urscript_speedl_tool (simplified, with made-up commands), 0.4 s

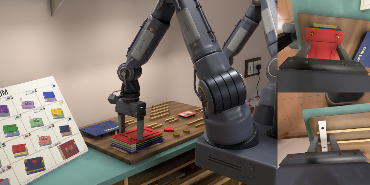R 367 478 1596, 0 100 0, -72 0 -69, 36. L -36 452 1246, 0 100 -1, -70 0 72, 83. Base. Camera 519, 0 24 97, 100 2 0

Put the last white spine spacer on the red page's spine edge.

right: speedl(in_tool([0.000, 0.000, 0.000, 0.00, 0.00, 0.00]), a=5)
right: rq_move(255)
left: speedl(in_tool([0.000, 0.000, 0.000, 0.00, 0.00, 0.00]), a=5)
left: rq_move(85)
set_base([0.000, 0.000, 0.000])
